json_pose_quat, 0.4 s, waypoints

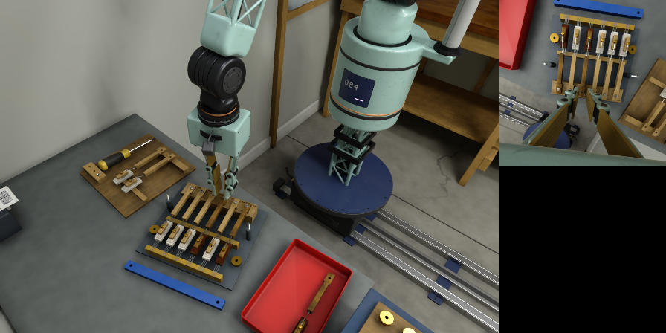R 808 -19 97, 2 0 -100, 32 -95 1, 21. Base. Camera 1207 422 785, -53 -46 -72, -66 75 1
{"arm": {"position": [0.808, -0.019, 0.097], "rotation": [0.003, 0.986, 0.165, 0.009], "gripper": 0.021}, "base": [0.000, 0.000, 0.000]}

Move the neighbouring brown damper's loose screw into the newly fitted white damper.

{"arm": {"position": [0.803, -0.018, 0.073], "rotation": [0.001, 0.986, 0.165, 0.001]}}
